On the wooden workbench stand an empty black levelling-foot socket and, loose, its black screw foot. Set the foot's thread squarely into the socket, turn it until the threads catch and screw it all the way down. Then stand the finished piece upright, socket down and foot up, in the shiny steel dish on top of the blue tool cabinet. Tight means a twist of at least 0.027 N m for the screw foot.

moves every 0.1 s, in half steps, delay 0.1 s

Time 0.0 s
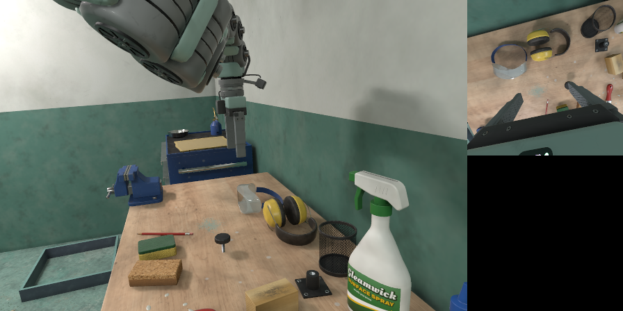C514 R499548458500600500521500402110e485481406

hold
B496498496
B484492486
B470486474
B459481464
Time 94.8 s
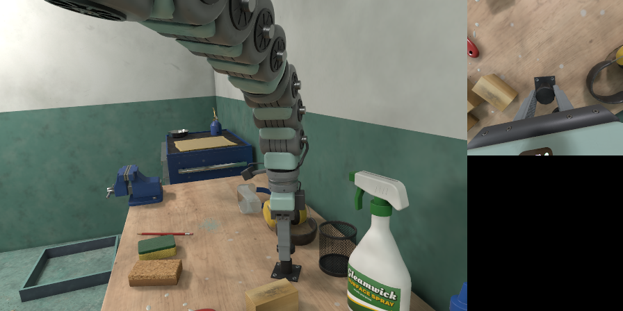C514 R524596402500600500531500595041e506489361

R497506498500616500500
R497506498500616500500
R497506498500616500500e492522491
R498506499500616500500
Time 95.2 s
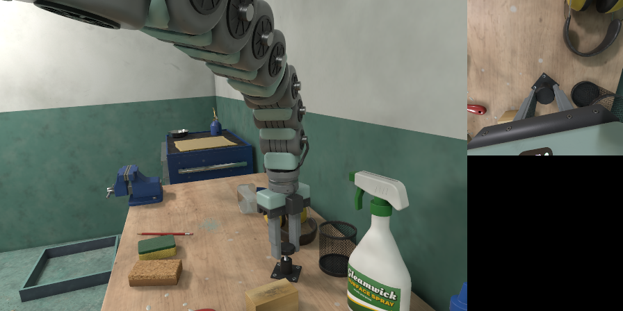C514 R524596402500600500592500540041e506490360

R498506499500616500500
R498506499500618500500e476538489
R498506499500618500500
R499504502500616500500e446560504
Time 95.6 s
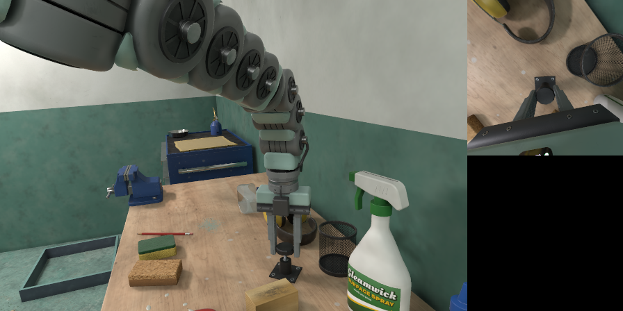C514 R524596402500600500591500459041e503496358

R500504503500614500500
R497506498500614500500
R499506494498614499500
R499506494497614500500
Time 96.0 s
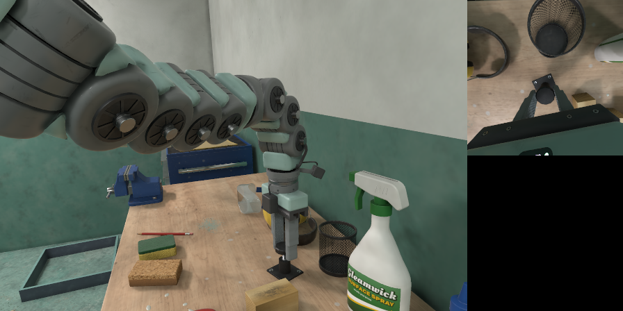C514 R524596402500600501532501405041e491508360

R500506500498616499500
R500506500498616499500
R497506500500616500500
R500506500500616500500
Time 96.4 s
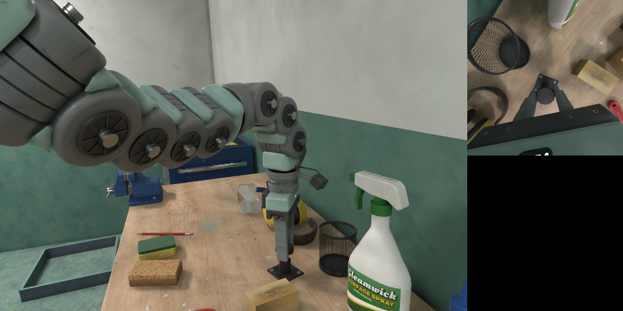C514 R524596402500600500451500413041e486513362

R499506502499616502500
R499506502500616500500
R500506500500616500500
R498506499500612500510
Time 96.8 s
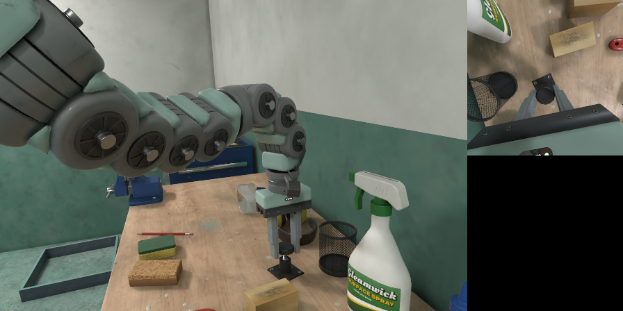C514 R524596402501600501402501478041e485515363

R498506499499574502500
R498506499499530502500
hold
R498504499500500500500
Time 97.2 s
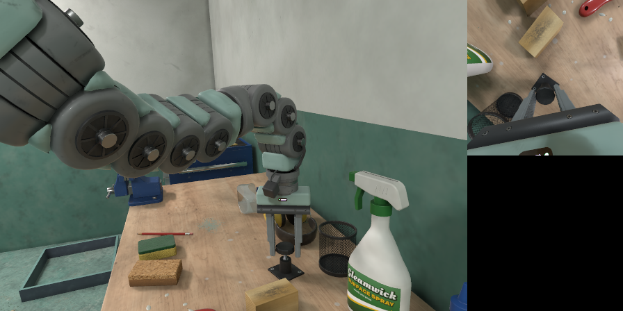C514 R523596402500600500402500521049e485516363

hold
R500500500500494500500
R502498501500458500500
R502496501500416500500
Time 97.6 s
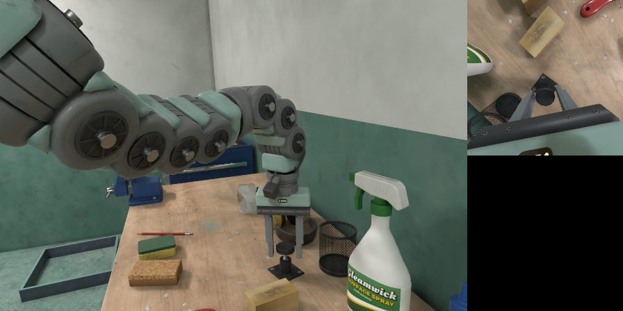C514 R524597402500600500401500517051e485516363

R502496501500392500500
R500496500500388500500
R500498500500386500500
R500500500500386500500e507488498
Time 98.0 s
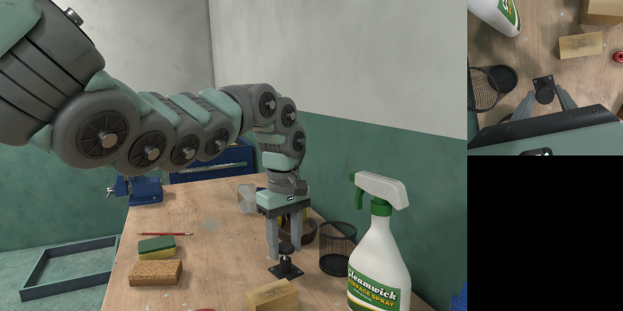C514 R524596402500600500417500444051e485515363

R503500500500386500500
R502496501502386501500
R499500502500386500500
R498500499500386500500
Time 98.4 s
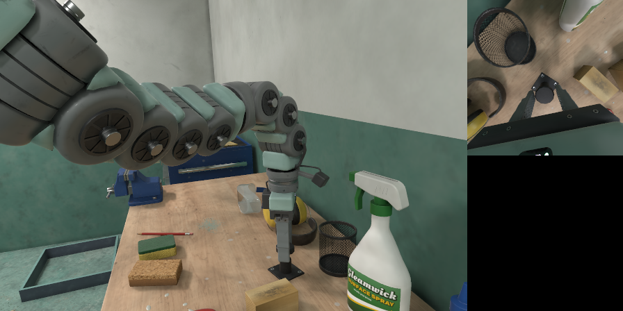C514 R524596402500600500485500401051e487513362

R500500500500386500500e521474486
R503498500500388500500
R502498501500386500500
R496500502499386502500
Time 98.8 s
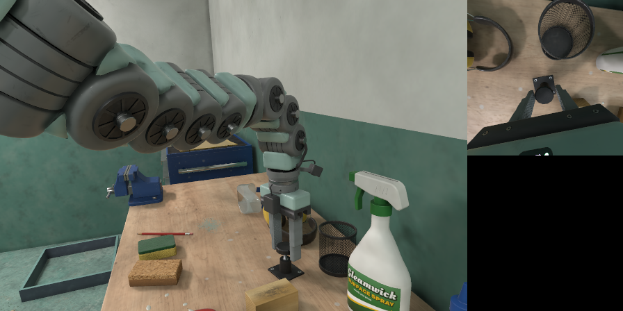C514 R524596402500600500562500421051e491508360

R500500500502386501500
R501500496500388503500
R501500496499388502500
R500498503502388501500
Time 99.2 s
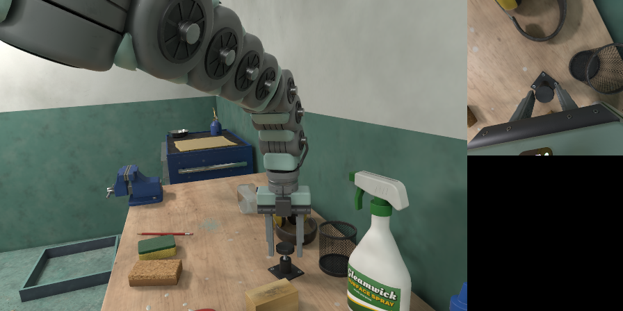C514 R524596402500600499600500492051e502496358

R499498502502388501500
R498500499500386500500
R498498503500386500500
R502498501500386500500
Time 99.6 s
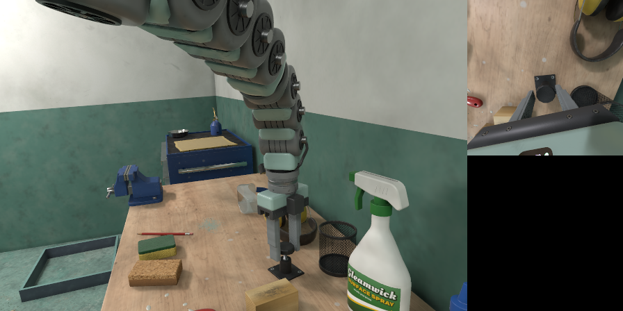C514 R524596402500600500574500568051e506490360

R500500500500386500500
R497502500500386500500
R499500502500386500500
R502500501500386500500
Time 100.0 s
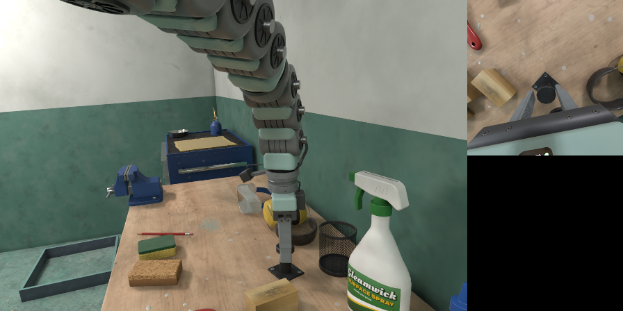C514 R523596402500600500501500600051e506488361

R503500500500386500500
R500500500500392500500
R500498500500428500500
R500500500500470500500
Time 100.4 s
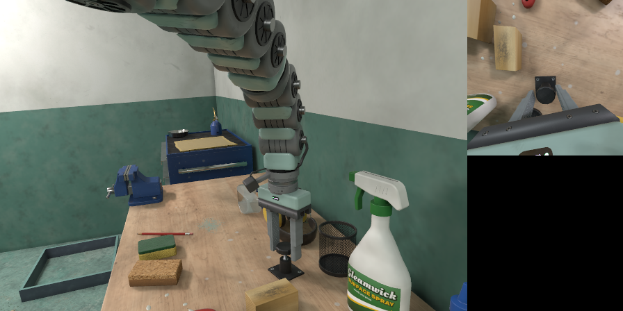C514 R524596402500600500430500572051e506488362

hold
R500500500500500500482
hold
hold
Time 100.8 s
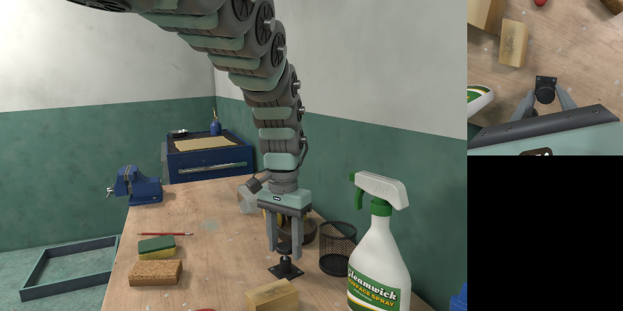C514 R524596402500600500426500567051e506488362

hold
hold
hold
hold
R500500500500500500490
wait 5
R500502500500536500500
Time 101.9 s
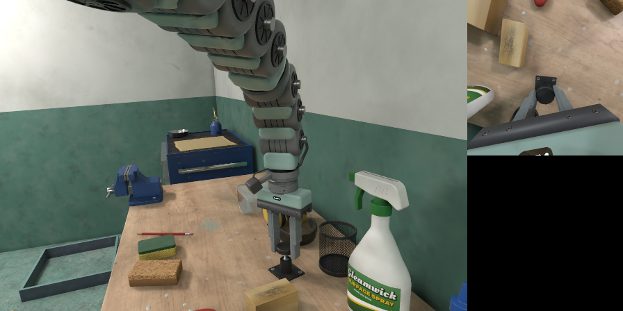C514 R524596402500600500426500567040e507488362

R500504500500572500500
R500504500500598500500
R500506500500610500500e497514495
R501506498500616500500
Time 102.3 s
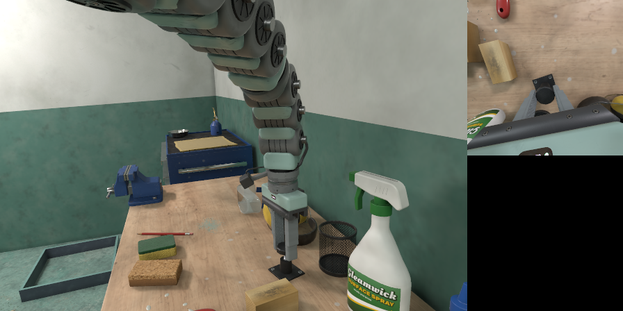C514 R524596402500600500470500595040e506488362

R500506497500616500500
R498506499500616500500
R497506498500616500500
R497506498500618500500
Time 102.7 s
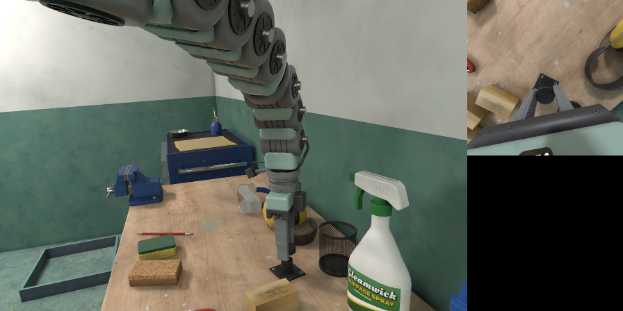C514 R524596402500600500550500586040e506490361

R497506498500618500500
R497506498500616500500
R496506499500616500500e485530490
R496506499500618500500
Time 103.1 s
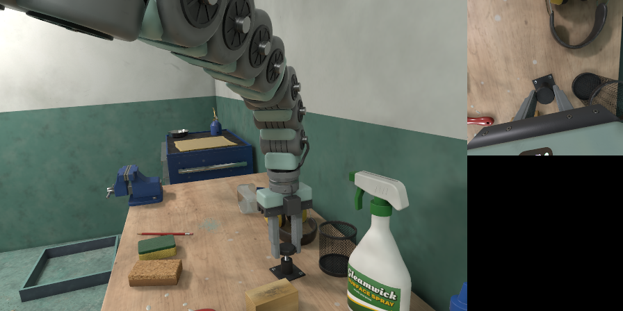C514 R524596402500600500598500521040e505492360

R497506500500618500500e466548491
R500506500500614500500
R500506500500612500500
R500506497500614500500
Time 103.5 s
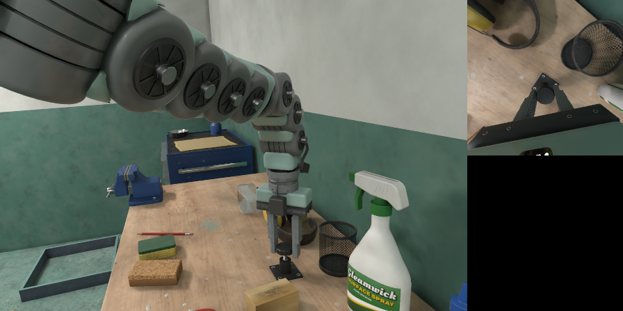C514 R524596403500600500581500442040e499501358

R498506496500616500500
R497506498498616499500
R498506499500616500500
R499506502500616500500
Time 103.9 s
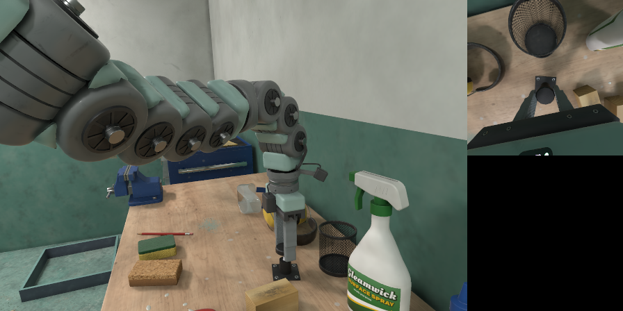C514 R524596402500600500512500401040e488511361

R500506500500616500500
R498506499500616500500
R497506500500616500500
R499506502500616500500
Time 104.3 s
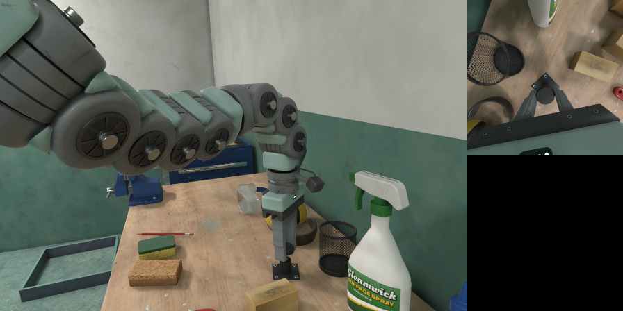C514 R524596402500600500434500425040e486514363

R499506502500616500500
R499506502500616500500
R500506500500612500510
R500506500500574500500
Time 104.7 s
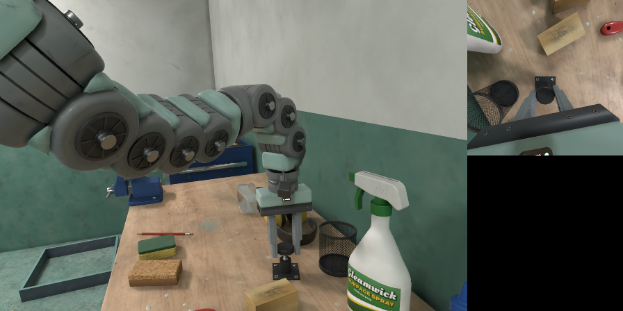C514 R524596402500600500400500498040e485516363

R498506499500530500500
hold
hold
hold
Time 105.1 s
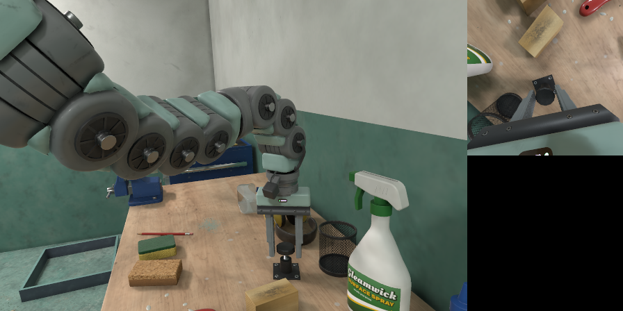C514 R524597402500600500402500521050e485516363

R500500503500496500500
R500498500500460500500
R502496501500416500500
R502496501500392500500
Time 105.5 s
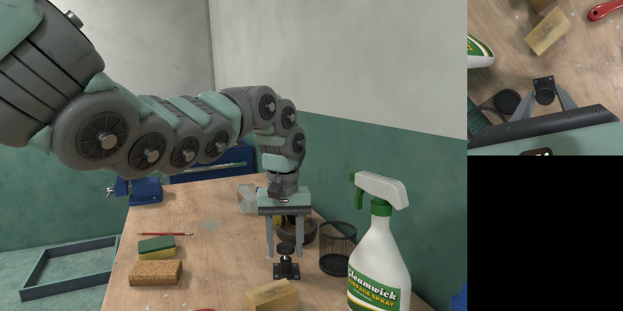C514 R524596402500600500400500502050e485516363

R502496501500386500500
R500498500500386500500
R500500500500386500500
R500500500500386500500e511486499
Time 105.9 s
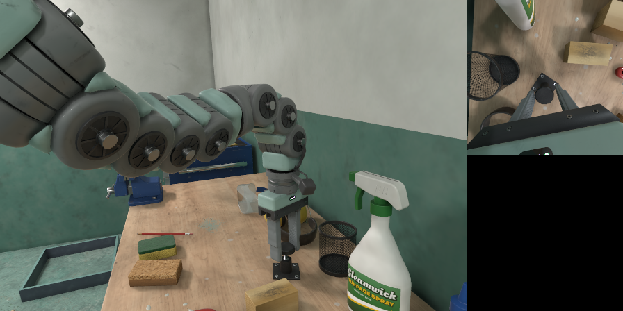C514 R524596402500600500430500429050e485515363

R502500501500386500500
R502498501500386500500
R498500499499386502500
R501498498500386500500
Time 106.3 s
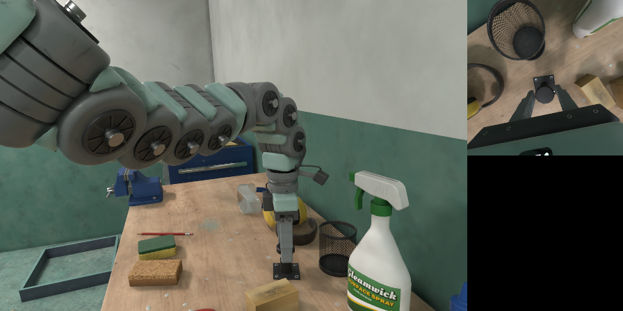C514 R524596402500600500505500400050e487512362

R500500500500388500500
R496500502502388501500
R502498501500390500500
R501498498500390500500
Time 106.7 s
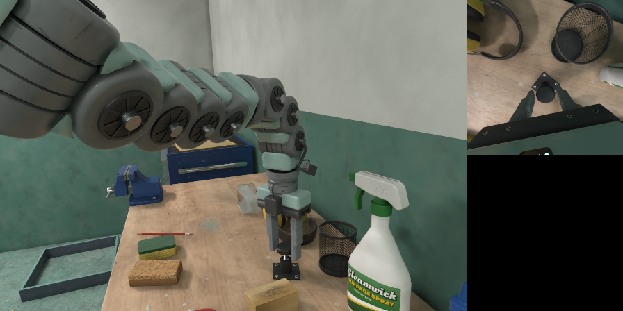C514 R524596403500600500576500435050e492507360

R501500498500388500500
R501500496500388503500
R500500500500388503500
R499500502500388503500
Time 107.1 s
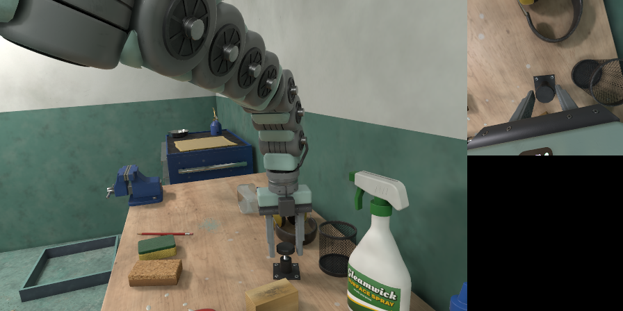C514 R524596402500600500599500511050e503496358

R500498503500386500500
R500498500500386500500
R500498500500386500500
R500500500500386500500
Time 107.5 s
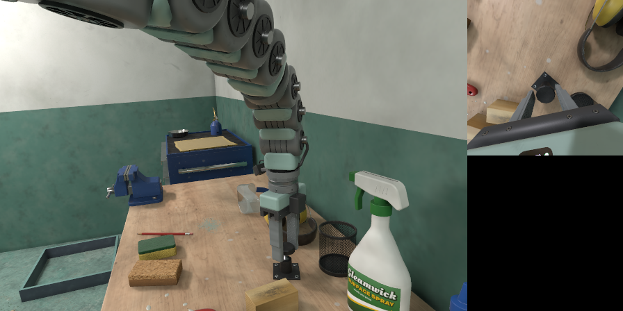C514 R524596402500600500560500580050e506490361

R497502500502386501500
R500500500500388500500
R501500498500388500500
R499500502500386500500
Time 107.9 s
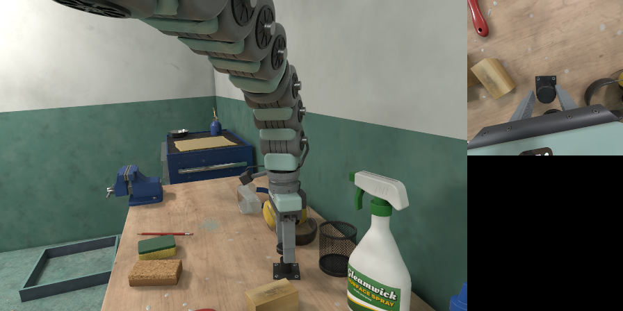C514 R524596402500600500483500598050e507489362

R500500500500388500500
R502498501500422500500
hold
R500500500500494500500
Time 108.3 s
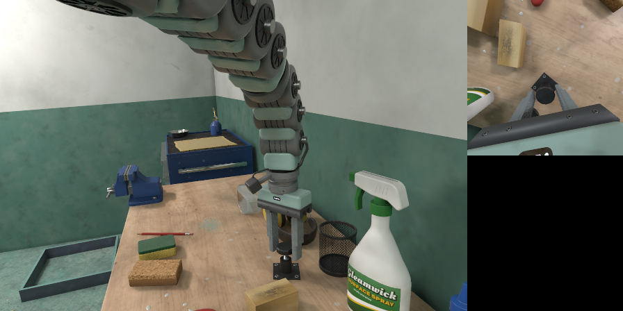C514 R524596402500600500426500568050e507488362

R500500500500500500483
R500500500
hold
hold
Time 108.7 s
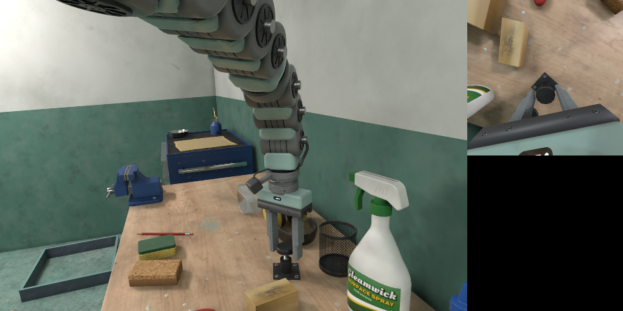C514 R524596402500600500426500567048e507488362

hold
hold
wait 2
R500502500500534500490
R500504500500572500500
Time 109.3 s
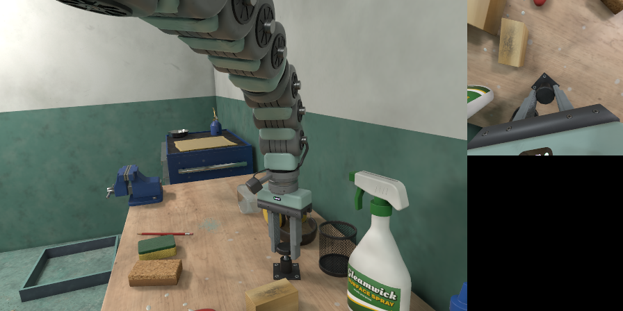C514 R524596402500600500428500569041e507488362

R500506500500598500500
R500506500500610500500
R501506498500616500500e500512497
R501506498500616500500
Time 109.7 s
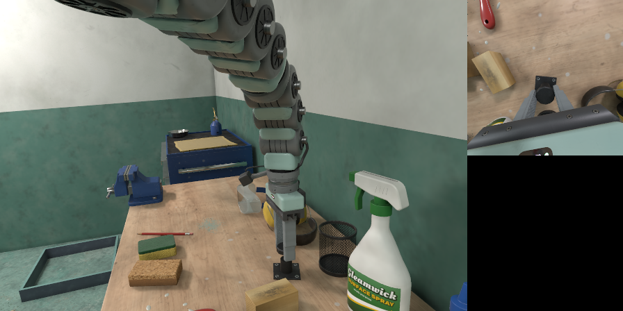C514 R524596403500600500490500600041e507488362

R500506497500616500500
R497506498500618500500
R497506498500618500500e495518493
R497506498500616500500
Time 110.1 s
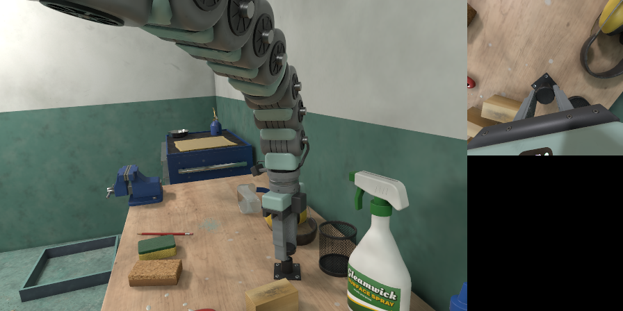C514 R524596403500600500568500574041e506490361

R498506499500616500500
R498506499500618500500e481538488
R498506499500618500500
R497506500500616500500
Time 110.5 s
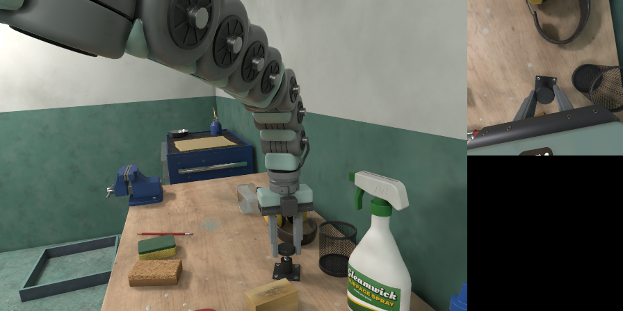C514 R524596402500600500600500499041e504495359

R499506502500614500500
R497506500500614500500
R497506498500614500500
R498508496497614500500
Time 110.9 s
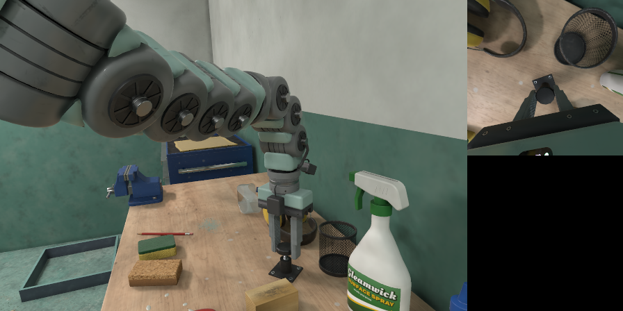C514 R524596403500600501568501426041e495505359

R500506497497616500500
R500506500498616499500
R498506499498616499500
R497506500498616499500
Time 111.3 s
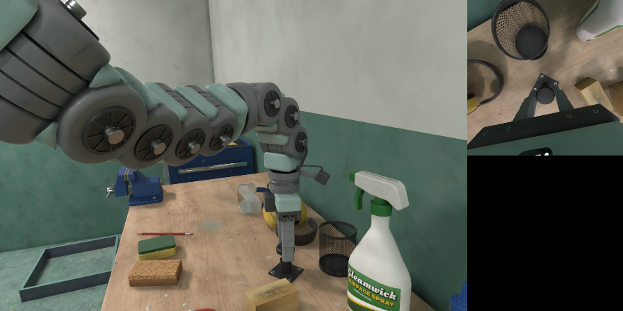C514 R524596402500600501491501400041e487513362

R497506500498616499500
R497506500500616500500
R499506502499616502500
R499506502499616502500
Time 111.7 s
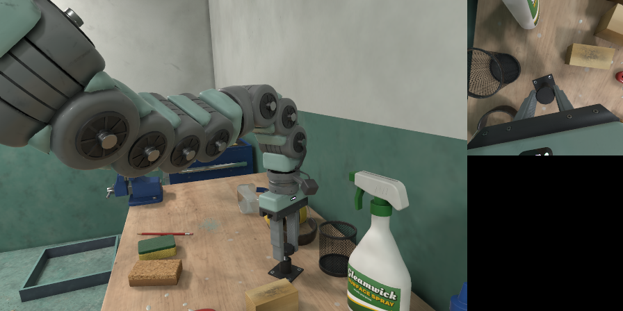C514 R524596402500600501420501440041e485515363

R499506502500616500500
R498508499500612500510
R498506499499574502500
R498506499499530502500
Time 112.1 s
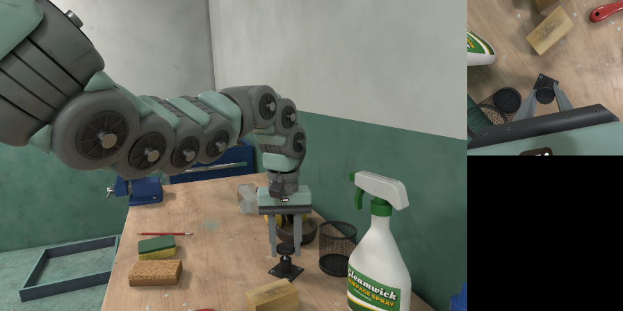C514 R524596402500600500401500515041e485516363

hold
R502502501500496500500
R502498501500458500500
R502496501500416500500
